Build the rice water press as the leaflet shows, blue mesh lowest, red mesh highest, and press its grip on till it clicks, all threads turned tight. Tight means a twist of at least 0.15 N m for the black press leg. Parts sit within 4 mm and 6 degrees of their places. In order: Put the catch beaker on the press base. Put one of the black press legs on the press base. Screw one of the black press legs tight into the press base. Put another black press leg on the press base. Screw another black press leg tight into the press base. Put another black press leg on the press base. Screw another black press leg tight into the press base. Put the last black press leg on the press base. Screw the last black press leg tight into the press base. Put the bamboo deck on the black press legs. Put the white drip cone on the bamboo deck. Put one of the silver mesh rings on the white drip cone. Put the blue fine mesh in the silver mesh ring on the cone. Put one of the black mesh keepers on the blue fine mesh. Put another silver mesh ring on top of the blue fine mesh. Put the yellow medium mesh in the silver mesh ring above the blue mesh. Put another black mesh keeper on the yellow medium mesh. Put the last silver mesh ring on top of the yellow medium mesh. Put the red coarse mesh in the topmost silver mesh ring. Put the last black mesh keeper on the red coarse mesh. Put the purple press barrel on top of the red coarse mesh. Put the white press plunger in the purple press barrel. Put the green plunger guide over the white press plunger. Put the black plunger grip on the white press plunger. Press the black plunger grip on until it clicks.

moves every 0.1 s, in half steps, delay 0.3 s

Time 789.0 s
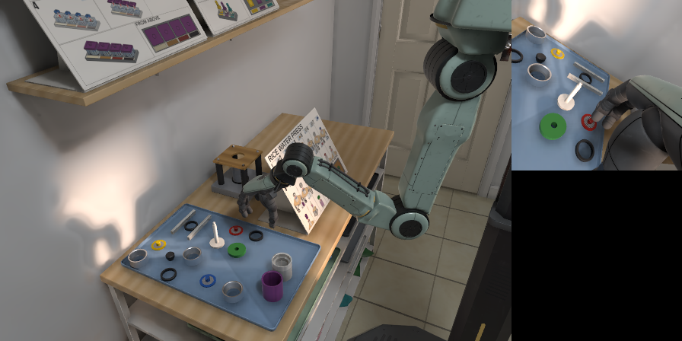C532 R495684474499600501424499565076t519508648i531604650m508604650r487548579e595672454

R535530442497518497500
R524530461499514499500
R510518481
R503506494
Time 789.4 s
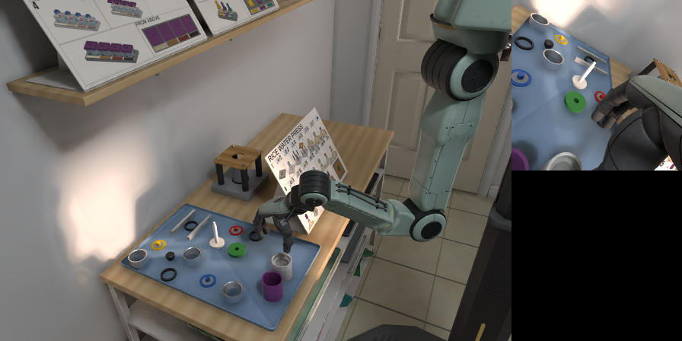C532 R505690455499600501435499576076t519508648i531604650m508604650r487548579e603672453

hold
hold
R499518501t500504500i500498500m500498500
R499536501t500507500i500495500m500495500
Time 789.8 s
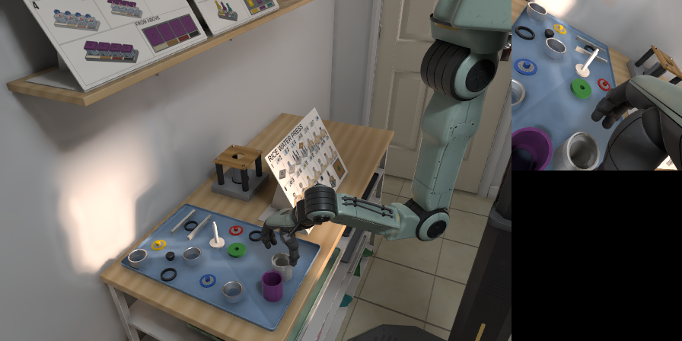C532 R508694450500600500440500580076t519508648i531604650m508604650r487548579e605672453

R501536501i500495500
R500528500t500505500i500495500m500495500
R500516500t500504500i500495500m500495500
Rt500504500i500495500m500495500
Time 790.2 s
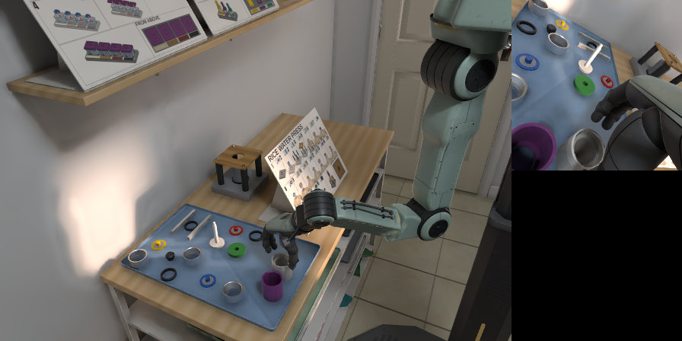C532 R508699450500600500440500580069t519513649i531601650m508601650r487548579e606672453

Ri500495500m500495500
Rt500503500i500495500m500495500
Rt500503500i500495500m500495500
Rt500504500i500495500m500495500
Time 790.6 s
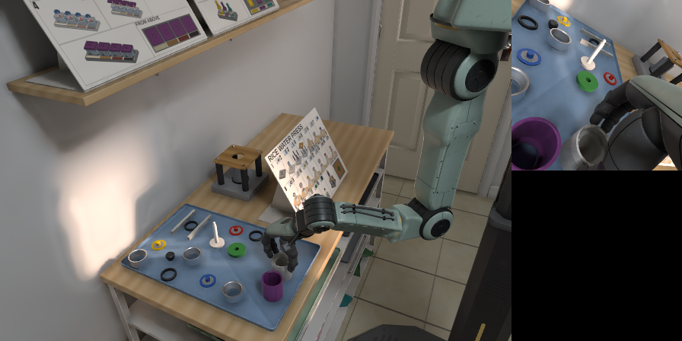C532 R508702450500600500440500580058t519518649i531595650m508595650r487548579e608672454

Rt500502500i500499500m500499500
Rt500507499i500498499m500498499r500501498
R500494500t501512498i499496499m500496498r500500496
R500488500t501513498i499495499m500495498
R500478500t501513499i499493500m500493499r500500497
R500470500t501512499r500500497
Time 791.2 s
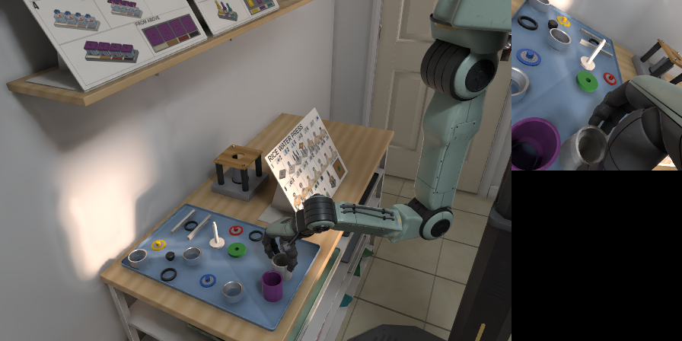C532 R508702450500600500440500580053t519519649i531591650m508591650r487548579e608672454

R499466499r500500497
R500468500i500493499r500500497
R500482500r500501497
hold
